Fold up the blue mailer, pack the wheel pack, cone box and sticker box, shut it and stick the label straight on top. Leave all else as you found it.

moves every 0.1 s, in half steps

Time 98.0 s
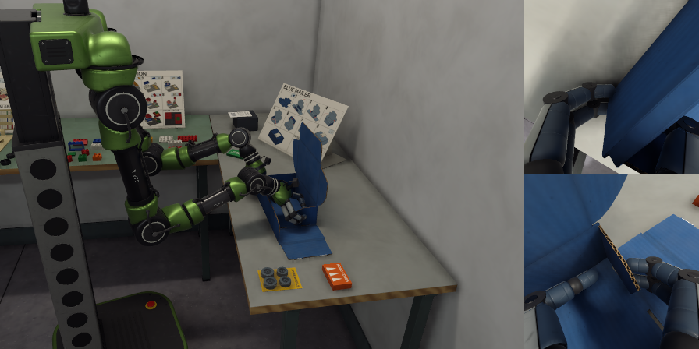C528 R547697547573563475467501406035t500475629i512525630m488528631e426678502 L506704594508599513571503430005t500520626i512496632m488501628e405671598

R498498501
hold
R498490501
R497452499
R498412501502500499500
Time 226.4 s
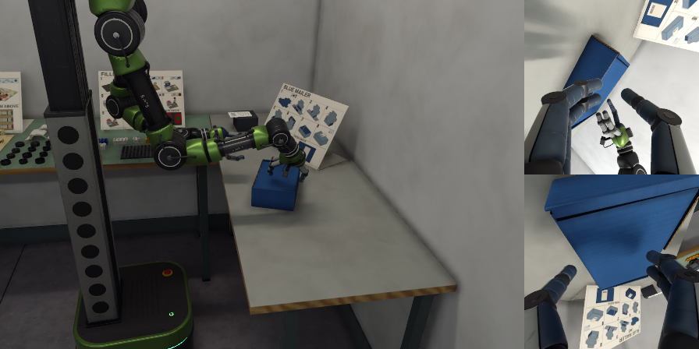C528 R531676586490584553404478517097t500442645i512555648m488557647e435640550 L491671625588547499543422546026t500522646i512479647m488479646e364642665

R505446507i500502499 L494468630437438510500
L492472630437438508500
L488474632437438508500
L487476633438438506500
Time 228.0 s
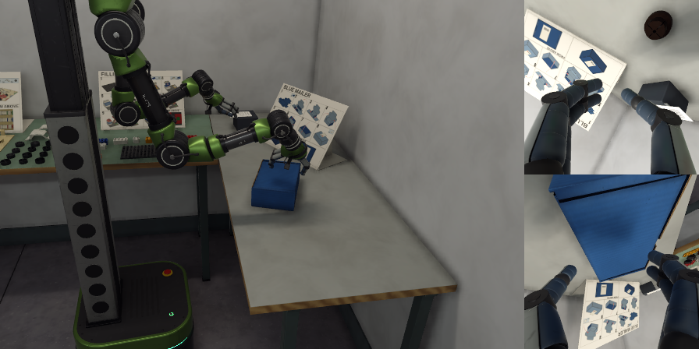C528 R532671587490584553404478517098t500442645i512557647m488557647e437639551 L475666716574563521441548565026t500522646i512479647m488479646e371644649

L459524629452460478500
L458528627454464476500
L458534625455466473500
L457540623454466471500
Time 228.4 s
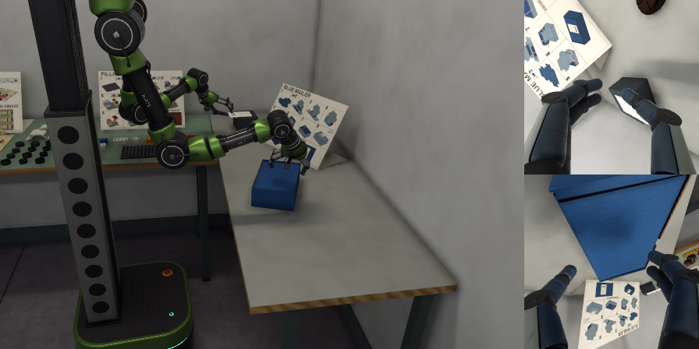C528 R532671587490584553404478517098t500442645i512557647m488557647e437639551 L468671738580557520440571535026t500522646i512479647m488479646e380644654

L455546619455468469500
L456552617454468467500
L456558615454470465500
L458558605454470467500
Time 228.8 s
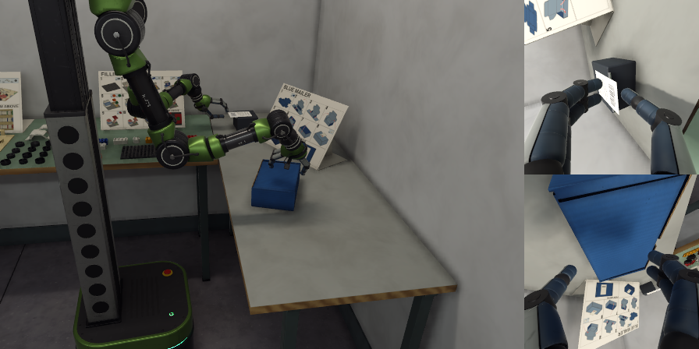C528 R532671587490584553404478517098t500442645i512557647m488557647e437639551 L461680758587546520453588503026t500522646i512479647m488479646e385643665

L469542573469478476500
L483520537484488487500
hold
hold
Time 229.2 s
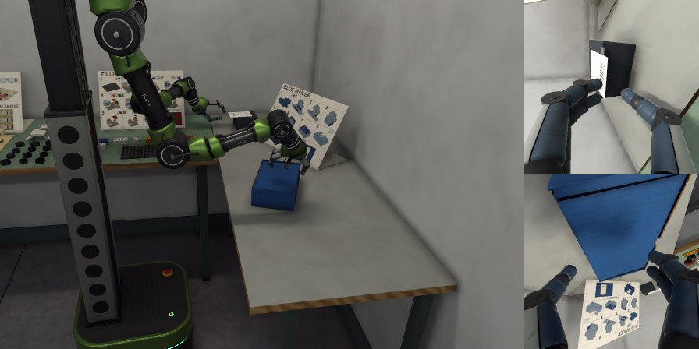C528 R532671588490584553404478517098t500442645i512557647m488557647e437639551 L458684766589540522461591490026t500522646i512479647m488479646e387642673

hold
hold
hold
R499500498 L499500498
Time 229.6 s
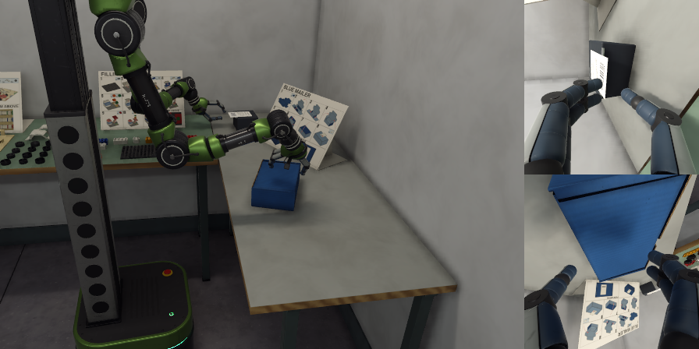C528 R532671588490584553404478517098t500442645i512557647m488557647e437639551 L458684765589541522461591490026t500522646i512479647m488479646e387642673

R499500496 L500500496
hold
hold
L499498498
R499498498
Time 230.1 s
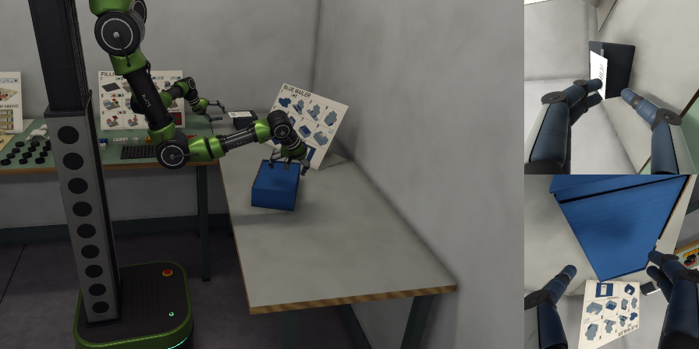C528 R532671587490584553404478517098t500442645i512557647m488557647e437639551 L458684765589541522460591490026t500522646i512479647m488479646e387642673

hold
L506498500
L519500503
L533502506
L542502509
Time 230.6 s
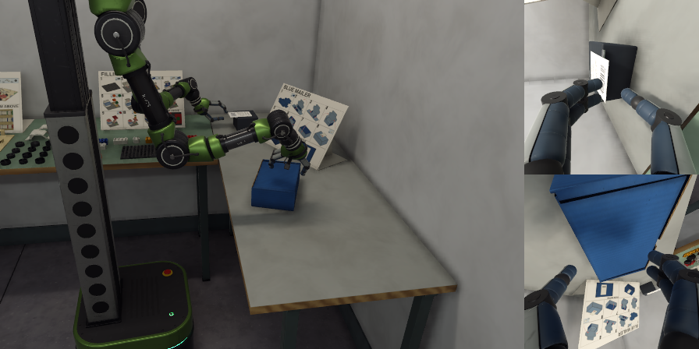C528 R532671587490584553404478517098t500442645i512557647m488557647e437639551 L461684766589541522461591490026t500522646i512479647m488479646e388642674

L543502511
L542502509
L531502507
L518500501
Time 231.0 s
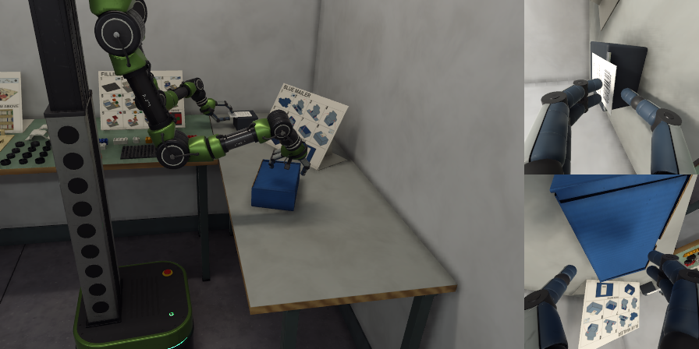C528 R532671587490584553404478517098t500442645i512557647m488557647e437639551 L468685767589541522461591490026t500522646i512479647m488479646e391640678

L504498500
hold
Lt500495500i500505500m500504500
hold
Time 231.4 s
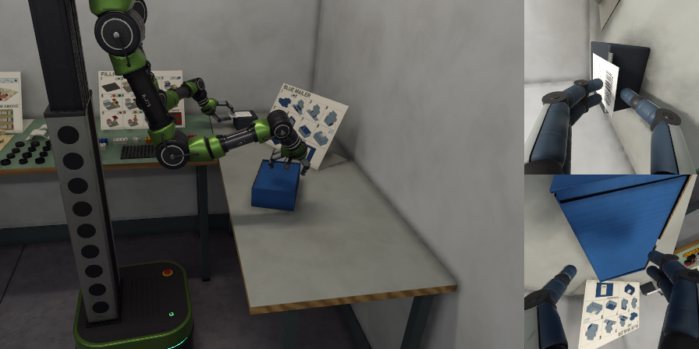C528 R532671587490584553404478517098t500442645i512557647m488557647e437639551 L469685768589541522461591490022t500520646i512481647m488481646e391640678

Lt500495500i500506500m500504500
Lt500495500i500506500m500505500
Lt500495500i500506500
Lt500495500i500506500m500505500
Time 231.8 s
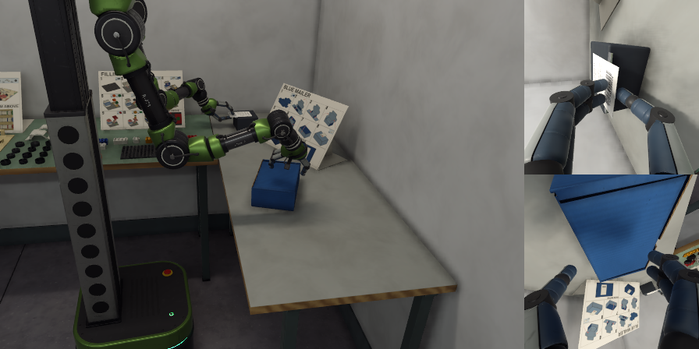C528 R532671587490584553404478517098t500442645i512557647m488557647e437639551 L469685768589541522460591490010t500514646i512488647m488486646e391640678

Lt500495500i500506500m500505500
Lt500495500i500506500m500505500
Lt500495500i500506500m500505500
Lt500495500i500501499m500505500
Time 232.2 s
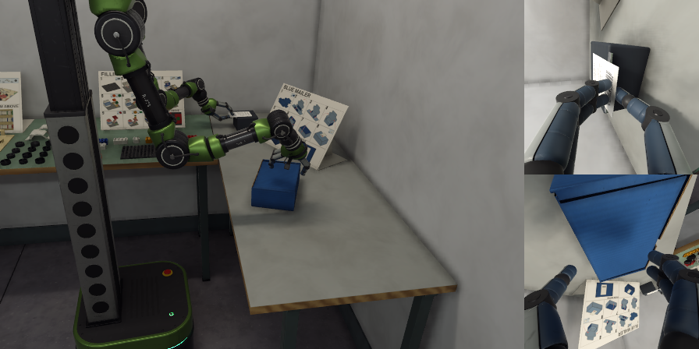C528 R532671587490584553404478517098t500442645i512557647m488557647e437639551 L469685768589541522461591490001t500509646i512492648m488491647e391640678

Lm500505500
Lt500497498i500505498m500501499
Lt500494497i500509497m500504498
Lt500491496i500511497m500506497
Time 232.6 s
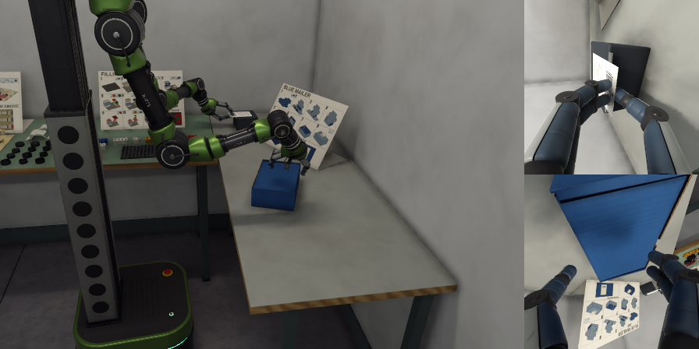C528 R532671587490584553404478517098t500442645i512557647m488557647e437639551 L469685768589541522461591490000t500508646i512492647m488492647e391640678

Lt500490495
Lm500506497
hold
Lt500491496
